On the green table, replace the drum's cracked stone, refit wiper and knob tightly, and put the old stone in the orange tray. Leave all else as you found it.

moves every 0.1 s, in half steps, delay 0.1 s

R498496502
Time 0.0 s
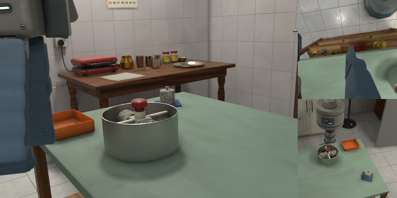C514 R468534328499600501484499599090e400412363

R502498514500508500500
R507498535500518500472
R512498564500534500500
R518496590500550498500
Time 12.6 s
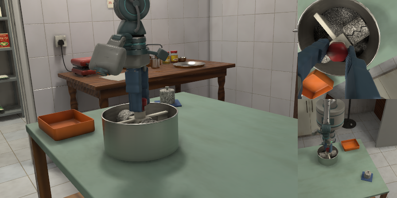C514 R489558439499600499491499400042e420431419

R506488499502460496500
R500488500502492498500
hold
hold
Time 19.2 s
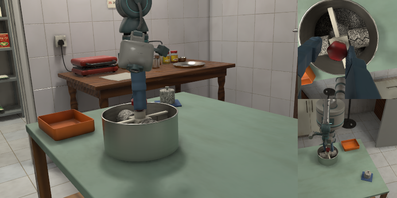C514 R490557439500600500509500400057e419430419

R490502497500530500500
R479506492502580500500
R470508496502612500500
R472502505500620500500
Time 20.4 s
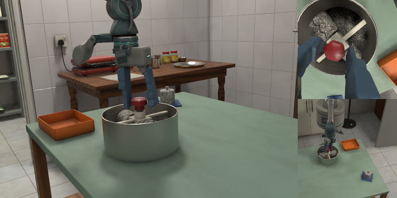C514 R484558449500600499419500559057e417430424

R519496516502620499500
R523498510503620500500
R527498505503620499500
R528498497502620499500
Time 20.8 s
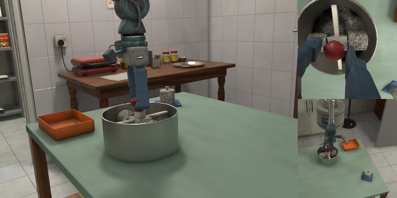C514 R489558451499600500496500600057e420434425

R524496491500620498500
R524496485502620498500
R521498482501620497500
R515498477502620499500
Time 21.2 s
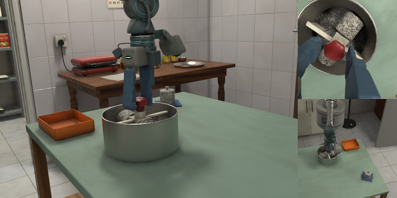C514 R495558449499600500576500566057e422437424

R507496474501620498500
R497496471500620500468
R491496479498590499500
R494498490498540498500
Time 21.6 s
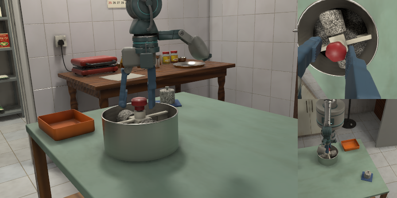C514 R495558444500600501599500489051e422436421

R498498496500508498500
hold
R499498504500468500500
R496498513500418500500
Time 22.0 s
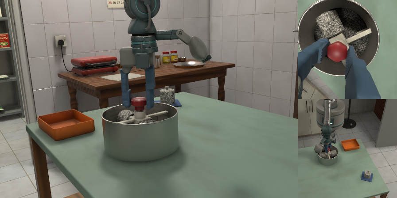C514 R495558444500600501600500494042e422436421

R493498518500388500500
R490498519500380500500
R484498515500378500500
R481498514500378500500
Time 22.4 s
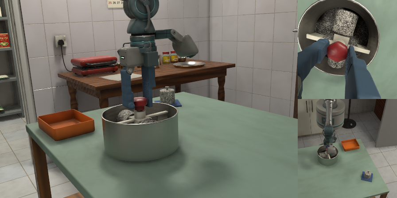C514 R493558448500600500569500572042e421435423

R479498510500380500500
R477498504500380500500
R477498499499380503500
R477498494498380502500
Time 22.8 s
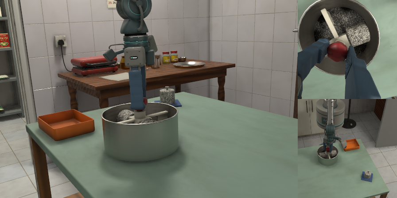C514 R489558450500600500487500599042e419432424

R479498489498380502500
R481498487497380501500
R485498483497380501500
R489498480497380500500
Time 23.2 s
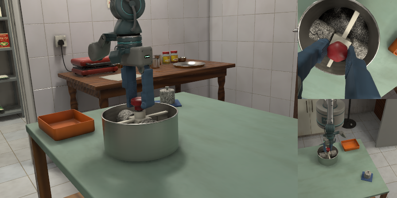C514 R485558447500600501414499552042e418430423

R494496478497380499500
R499496477496378499500
R504494478496378496500
R507492479496380497500
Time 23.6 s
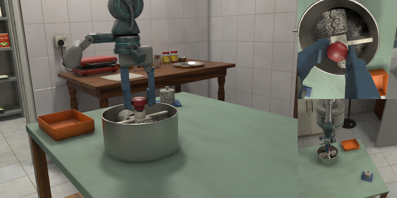C514 R485558443499600501407499464042e418429421

R511492483497380497500
R514490486498380496500
R517490489499380496500
R519490493500380496500
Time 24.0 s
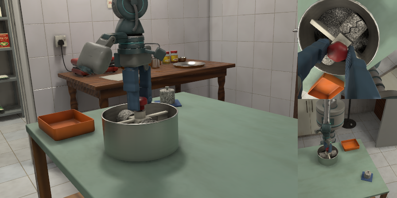C514 R488558439499600500469500405042e419430419

R514490498499410496500
R506490499500458496500
hold
hold
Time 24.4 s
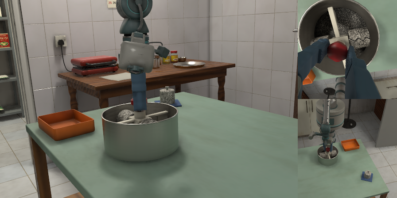C514 R490558439500600500510500400042e420431419

R498490500500500500515
hold
hold
hold
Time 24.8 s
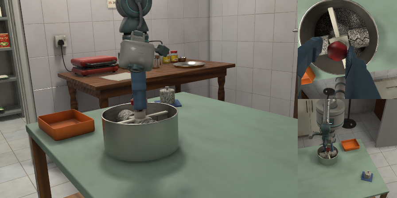C514 R490556439500600500510500400057e419430419

R498500500500502500500
R490502497500532500500
R479506492500580500500
R472506496502612500500
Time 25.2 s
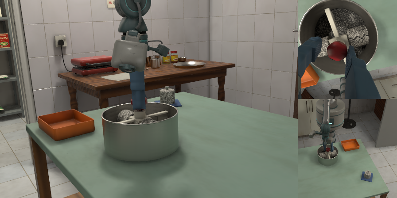C514 R488557438500600500482500402057e419430419

R472500505502620500500
R476498515500620500500
R479498522501620502500
R486498525501620501500
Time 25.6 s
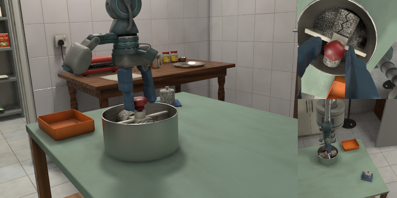C514 R483558441500600499412500452057e417427420

R492498527502620501500
R499498527502620501500
R505498526502622500500
R510496525502620500500
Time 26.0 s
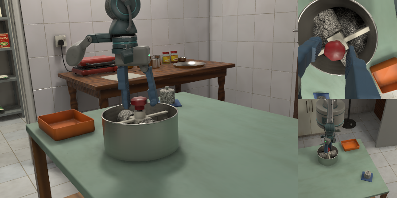C514 R483558447500600499408500539057e417429424

R516496522502620499500
R519496516502620499500
R523498510503620500500
R527498505503620499500
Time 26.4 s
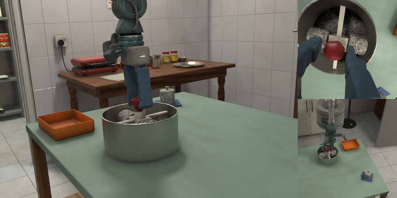C514 R488558451499600499473500596057e419433425

R528498497502620499500
R524498491502620498500
R524496485502620498500
R520496481500620500500
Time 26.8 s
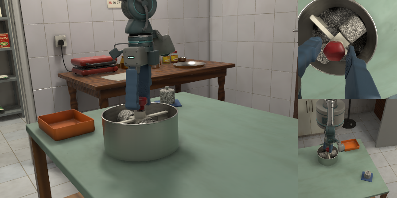C514 R494558450499600500559500581057e421436424

R515498477500620500500
R508498472500620497500
R497496471499620497468
R491496479501590498500
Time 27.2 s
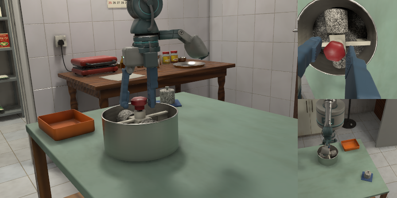C514 R496558445500600500600500504057e422436421

R494496490500540500500
R498498498500508500500
hold
R499498504500468500500
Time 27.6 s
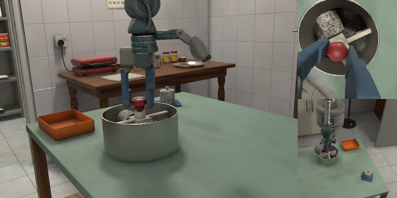C514 R495558444500600501599500485042e422435421

R496496515500420500500
R493496518498388498500
R490496519500378500500
R484496515500378500500
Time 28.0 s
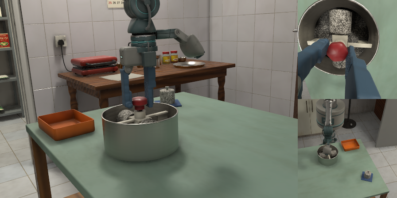C514 R494558447500600500584500555042e421435423

R481496514502380501500
R479496509500380503500
R477496504499380503500
R477496499499380503500
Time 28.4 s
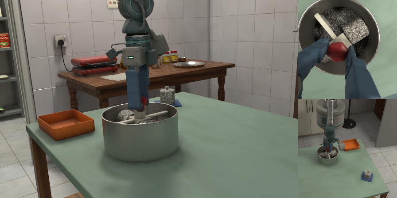C514 R490558450500600501509499600042e419433424

R477496494498380502500
R479496489496380501500
R480496484496380500500
R483496482496380499500
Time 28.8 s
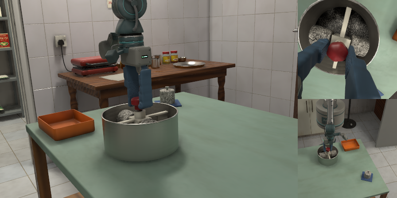C514 R486557448500600501428499569042e418430423

R488496479496380499500
R494496478496380498500
R499494477497378497500
R504494478496378496500
